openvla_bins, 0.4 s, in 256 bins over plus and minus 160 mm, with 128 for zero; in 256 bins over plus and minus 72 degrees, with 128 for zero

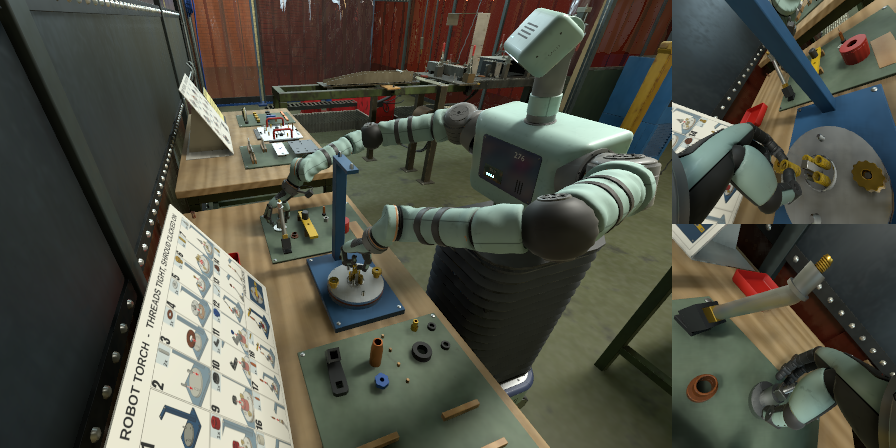R -201 -9 1092, -2 84 54, -94 17 -30, 34, tips 12 16 104, 20 62 105, 5 62 105. L 46 116 798, -1 83 55, 91 24 -35, 3, tips 15 -27 90, 15 -48 91, 5 -38 53. Base. Camera 624, 1 -84 -55

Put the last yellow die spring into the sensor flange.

128 128 128 128 128 128 107 128 128 128 128 128 128 128 128 128 128 135 132 129 129 127 0 128 128 128 128 128 128 128 128 128 128 128 128
